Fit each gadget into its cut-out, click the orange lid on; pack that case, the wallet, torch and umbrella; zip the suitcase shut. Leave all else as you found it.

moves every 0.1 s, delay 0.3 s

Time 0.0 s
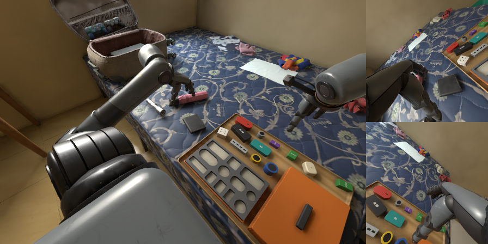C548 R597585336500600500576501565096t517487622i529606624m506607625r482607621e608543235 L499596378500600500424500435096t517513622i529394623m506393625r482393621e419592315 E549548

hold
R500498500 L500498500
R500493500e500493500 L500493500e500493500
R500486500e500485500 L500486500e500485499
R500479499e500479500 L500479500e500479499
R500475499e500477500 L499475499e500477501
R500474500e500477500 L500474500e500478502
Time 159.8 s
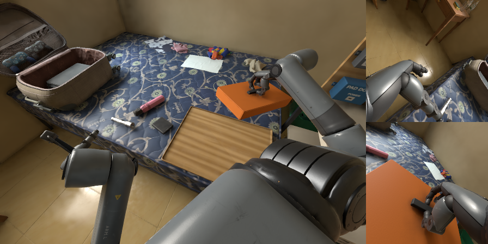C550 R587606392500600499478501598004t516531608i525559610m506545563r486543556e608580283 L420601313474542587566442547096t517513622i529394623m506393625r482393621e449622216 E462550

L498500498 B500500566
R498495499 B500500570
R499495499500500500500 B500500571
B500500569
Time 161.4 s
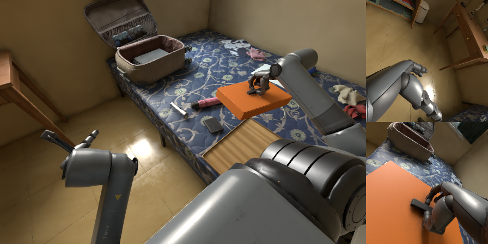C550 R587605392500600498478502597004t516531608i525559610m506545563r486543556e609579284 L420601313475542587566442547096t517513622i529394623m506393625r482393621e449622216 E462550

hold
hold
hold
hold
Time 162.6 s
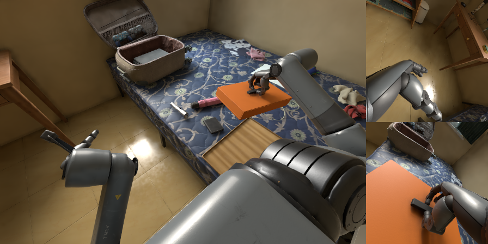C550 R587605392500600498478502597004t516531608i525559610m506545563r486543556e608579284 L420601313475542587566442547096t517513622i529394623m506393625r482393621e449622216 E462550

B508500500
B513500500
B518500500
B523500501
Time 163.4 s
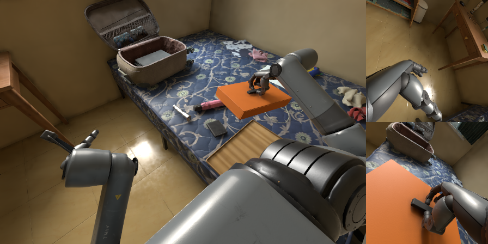C550 R587605392500600498478502597004t516531608i525559610m506545563r486543556e609579283 L420600314475542587566442547096t517513622i529394623m506393625r482393621e450622215 E462550

B546500502
B550500502
B553500501
B557500501
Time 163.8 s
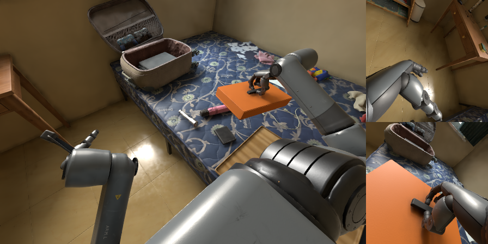C550 R587605392500600498478502597004t516531608i525559610m506545563r486543556e608579284 L420600313475542587566442547096t517513622i529394623m506393625r482393621e449622216 E462550

B560500501
B563500502
B566500502
B568500502
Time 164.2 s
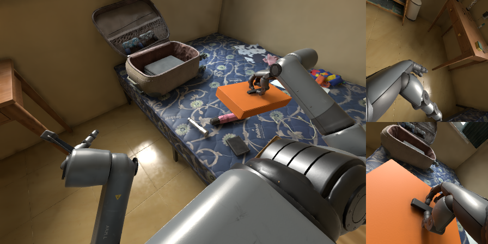C550 R587605392500600498478502597004t516531608i525559610m506545563r486543556e608579284 L420600313475542587566442547096t517513622i529394623m506393625r482393621e449622216 E462550

B569500502
B571500502
B573500502
B574500502
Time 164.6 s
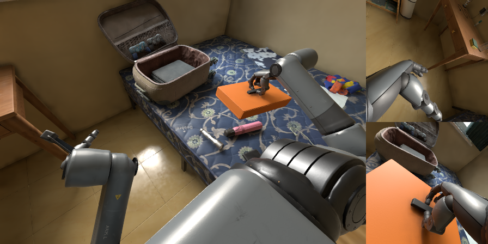C550 R587605392500600498478502597004t516531608i525559610m506545563r486543556e611579281 L420601313475542587566442547096t517513622i529394623m506393625r482393621e451622213 E462550

B574500502
B574500502
B574500502
B573500502
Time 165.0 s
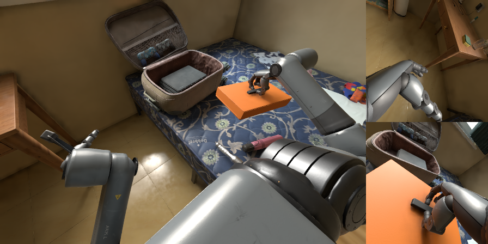C550 R587605392500600498478502597004t516531608i525559610m506545563r486543556e611579280 L420601313475542587566442547096t517513622i529394623m506393625r482393621e451622213 E462550

B573501502
B571501502
B570500501
B568500499
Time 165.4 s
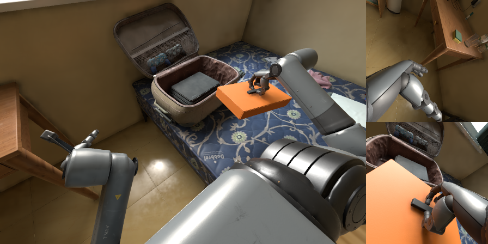C550 R587605392500600498478502597004t516531608i525559610m506545563r486543556e609579284 L420601313475542587566442547096t517513622i529394623m506393625r482393621e449622216 E462550

B565500500
B563500501
B560500501
B557500502
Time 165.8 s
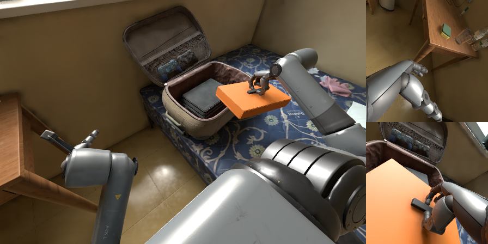C550 R587605392500600498478502597004t516531608i525559610m506545563r486543556e609579284 L420601313475542587566442547096t517513622i529394623m506393625r482393621e449622216 E462550

B553500502
B549500502
B545500501
B542500501
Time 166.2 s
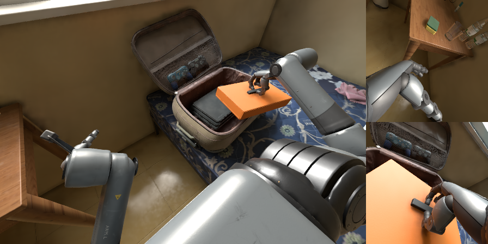C550 R587605392500600498478502597004t516531608i525559610m506545563r486543556e609579284 L420601313475542587566442547096t517513622i529394623m506393625r482393621e449622216 E462550

B537500501
B533500501
B528500501
B523500500
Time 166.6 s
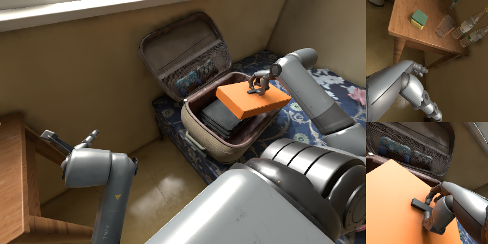C550 R587605392500600498478502597004t516531608i525559610m506545563r486543556e609579284 L420601313475542587566442547096t517513622i529394623m506393625r482393621e449622216 E462550

B518500500
B513500500
B507500500
hold
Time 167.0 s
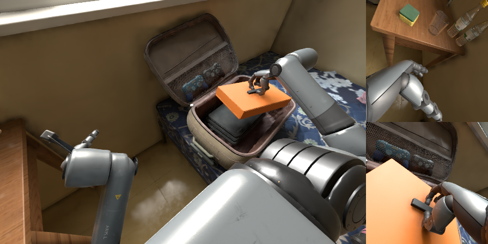C550 R587605392500600498478502597004t516531608i525559610m506545563r486543556e609579284 L420601313475542587566442547096t517513622i529394623m506393625r482393621e449622216 E462550

hold
hold
hold
hold
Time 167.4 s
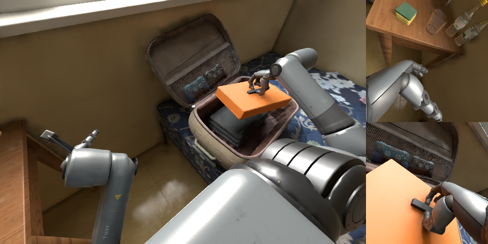C550 R587605392500600498478502597004t516531608i525559610m506545563r486543556e609579284 L420601313475542587566442547096t517513622i529394623m506393625r482393621e449622216 E462550

hold
R500495499
R501496503500498500500
R502497509500495500500
R505499515500491500500
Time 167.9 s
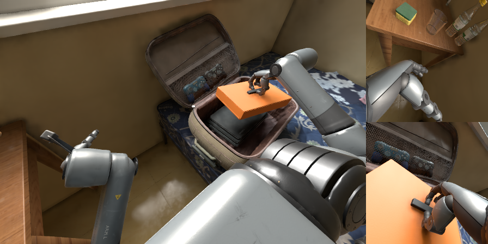C550 R587605392500600498478502597004t516531608i525559610m506545563r486543556e608579284 L420601313475542587566442547096t517513622i529394623m506393625r482393621e449622216 E462550

R507501520501488500500
R508503524501485500500
R509505526501484500500
R507511521501488499500
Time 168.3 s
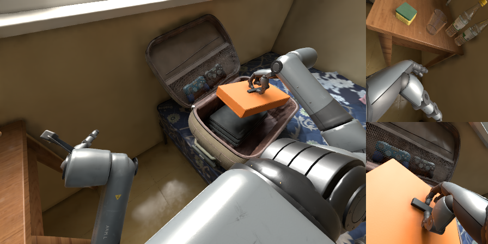C550 R589607397500600498468501595004t516531608i525559610m506545563r486543556e608578290 L420601313475542587566442547096t517513622i529394623m506393625r482393621e449622216 E462550

R504517513501493499500
R502522506
R500525501
R499527499
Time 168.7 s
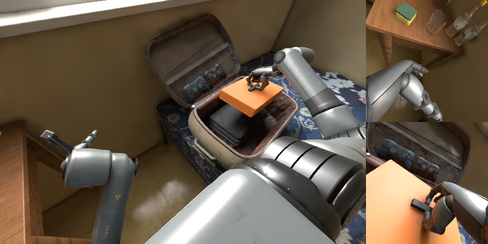C550 R593613407500600499450501587004t516531608i525559610m506545563r486543556e604577300 L420601313475542587566442547096t517513622i529394623m506393625r482393621e449622216 E462550

R499526499
R499524498
R500520498
R499514499
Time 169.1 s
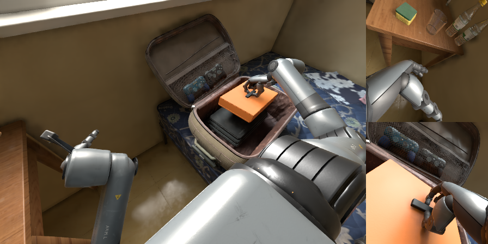C550 R593627409500600500449500586004t516531608i525559610m506545563r486543556e602582301 L420601313475542587566442547096t517513622i529394623m506393625r482393621e449622216 E462550

R499506499
R499500499
hold
hold
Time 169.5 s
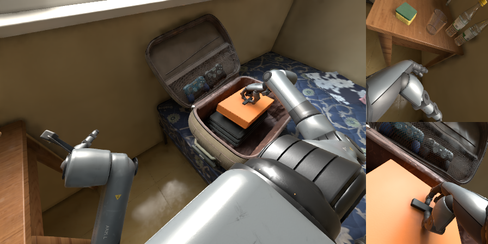C550 R593637409500600500449500586004t516531608i525559610m506545563r486543556e600585300 L420601313475542587566442547096t517513622i529394623m506393625r482393621e449622216 E462550

hold
hold
hold
hold
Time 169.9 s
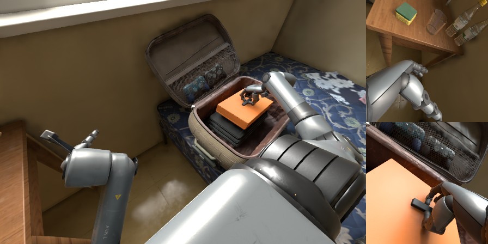C550 R593638409500600500449500586004t516531608i525559610m506545563r486543556e600585301 L420601313475542587566442547096t517513622i529394623m506393625r482393621e449622216 E462550

R499494499
hold
hold
hold
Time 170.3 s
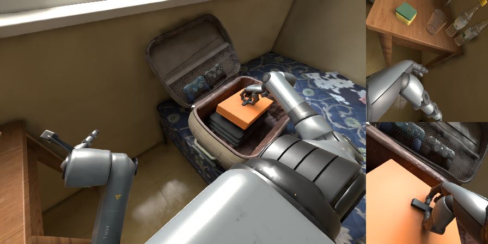C550 R593638409500600500449500586004t516531608i525559610m506545563r486543556e600585301 L420601313475542587566442547096t517513622i529394623m506393625r482393621e449622216 E462550

R500496499
R500498499
R499500499
R499500499
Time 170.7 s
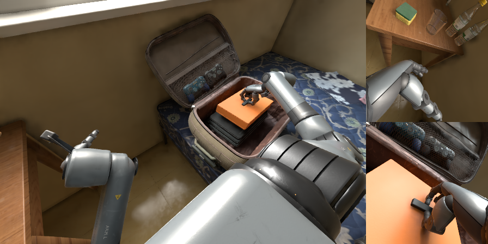C550 R593637409500600500449500586004t516531608i525559610m506545563r486543556e600585301 L420601313475542587566442547096t517513622i529394623m506393625r482393621e449622216 E462550

R500500499
R500500500
R499500500
R499500499
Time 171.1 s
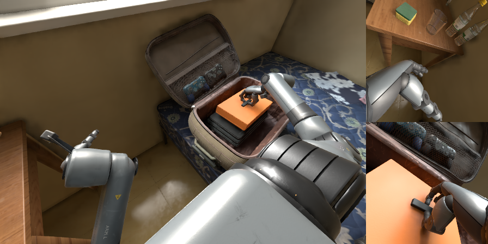C550 R593640408500600500449500586004t516531608i525559610m506545563r486543556e599586301 L420601313475542587566442547096t517513622i529394623m506393625r482393621e449622216 E462550

R500500499
R500500499
R499500499
R499502498
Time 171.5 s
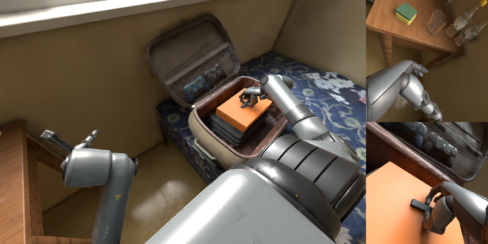C550 R593642409500600500449500586004t516531608i525559610m506545563r486543556e599587301 L420601313475542587566442547096t517513622i529394623m506393625r482393621e449622216 E462550

R500504498
R500496499
hold
hold
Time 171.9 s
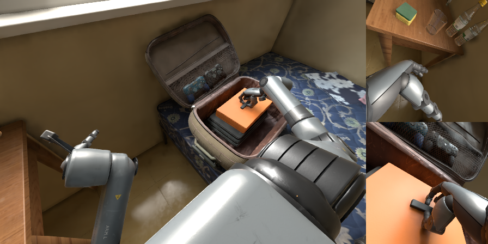C550 R593643409500600501449499586005t516531608i525559609m506545563r486543556e599587302 L420601314475542587566442547096t517513622i529394623m506393625r482393621e449622217 E462550

hold
hold
hold
R499501499500500500500t503512494i499488492
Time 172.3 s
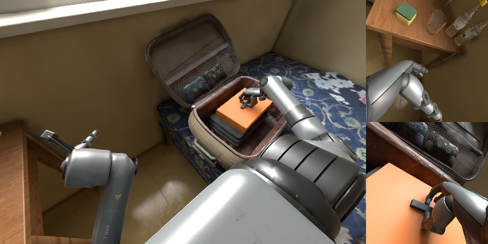C550 R593643409500600500449500586005t516531608i525559609m506545563r486543556e599587301 L420601313475542587566442547096t517513622i529394623m506393625r482393621e449622216 E462550

R499503499t501504498i500496498
R500503499t500499500i500501500
R500503499t500499500i500502500
Rt500498500i500502500
R500501499t500497500i500503500
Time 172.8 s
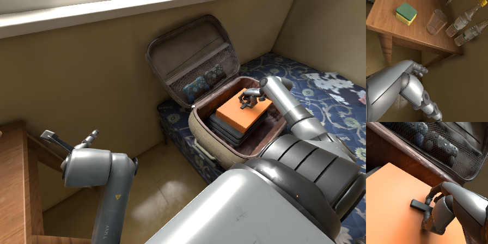C550 R593643409500600501449499586006t516530608i525559609m506545563r486543556e599587302 L420601314475542587566442547096t517513622i529394623m506393625r482393621e449622217 E462550

R500499500t501493500i501508500m500499502r500499502
R500496500t501489501i501514500m500500506r500498506
R500487500t501485502i501517500m500500506r500497506
R500477499t500485509i501516507m500500506r500498507
R500465499t501491506m500500505
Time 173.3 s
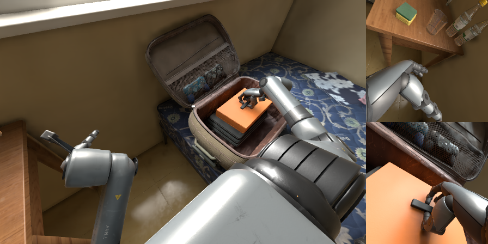C550 R593643409500600500449500586011t516526607i525563609m506545564r486543557e599587302 L420601314475542587566442547096t517513622i529394623m506393625r482393621e449622217 E462550

R500457500t500496504i500505506m500499505r500500503
R500456500t500499501r500500502
R499458500
R500467500
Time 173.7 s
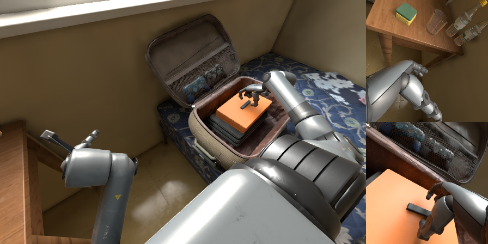C550 R593631409500600500449500586038t517509615i527583616m506544572r487540565e602582301 L420601314475542587566442547096t517513622i529394623m506393625r482393621e449622217 E462550

R500477500
R500489500
R500496500
R500500500
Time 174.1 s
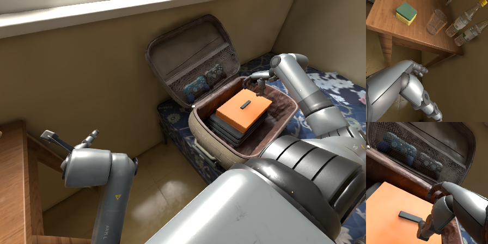C550 R593615409500600500449500586038t517509615i527584617m506543575r487540567e604578301 L420601314475542587566442547096t517513622i529394623m506393625r482393621e449622217 E462550

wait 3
R500501500
R501502501
hold
hold
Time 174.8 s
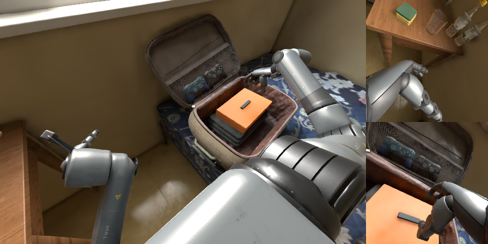C550 R593613409500600500449500586038t517509615i527584617m506543575r487540567e604578302 L420601314475542587566442547096t517513622i529394623m506393625r482393621e449622217 E462550

hold
Ri500501500
Rt500493504i501510501m500502508r500500502
Rt499478505i502525499m500517528r500504518
Rt500463498i504537493m500555539r498534545
Rt500463488i504535489m500577526r494571542
